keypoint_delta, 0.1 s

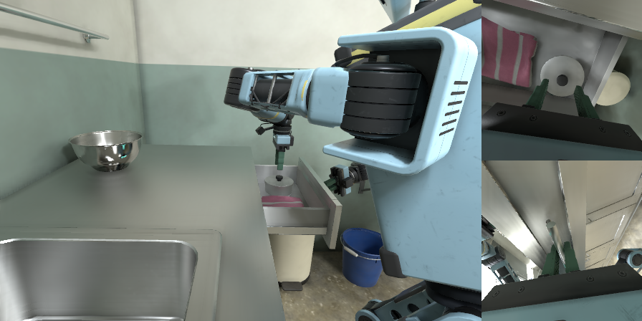R 315 400 878, -87 24 -43, 26 96 0, 12. L 156 321 930, 0 100 0, 0 0 100, 50. Base. Camera 1205, 1 32 95, 100 -3 0

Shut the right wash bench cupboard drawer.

R499499498503511499497489499 L483459498500500499500500499 B500500500
